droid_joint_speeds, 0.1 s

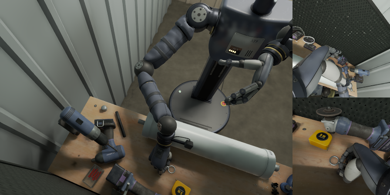R joints 55 34 -52 85 -140 68 -115, 676 -175 -3, 7 34 -94, 95 -30 -4, 0, tips 18 36 106, 19 52 108, 6 44 72, -10 40 65, -21 39 58. L joints 102 20 -61 122 -129 85 -27, 456 -98 405, 30 -91 -30, -92 -35 15, 96, tips 15 12 123, 21 -106 124, 4 -106 125, -13 -107 122, -28 -104 102. Torso joints 675. Camera 815 -226 881, -44 -14 -89, -31 95 1

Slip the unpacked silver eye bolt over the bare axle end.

[0.03, 0.01, 0.01, 0.02, 0.02, 0.04, 0.00, 1.00, -0.001, 0.010, 0.000, 0.000, 0.000, 0.000, 0.000, 0.001, -0.011, 0.000, 0.005, -0.018, 0.000, 0.000, 0.000, 0.00, 0.00, 0.00, 0.00, 0.00, 0.00, 0.00, 0.00, 0.000, 0.000, 0.000, 0.000, 0.000, 0.000, 0.000, 0.000, 0.000, 0.000, 0.000, 0.000, 0.000, 0.000, 0.000, 0.000]
